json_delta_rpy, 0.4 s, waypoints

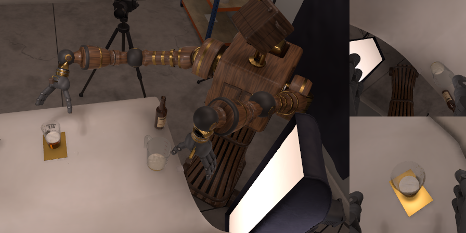R 594 -733 232, 68 20 -71, 28 -96 0, 126, tips 0 -76 145, 23 74 147, 0 75 147, -23 74 147. L 667 -7 476, 0 0 -100, 0 -100 0, 126, tips 0 76 145, 23 -74 147, 0 -74 147, -23 -74 147. Camera 1343 150 1468, -62 -24 -75, -48 87 13

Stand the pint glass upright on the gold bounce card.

{"done": true}
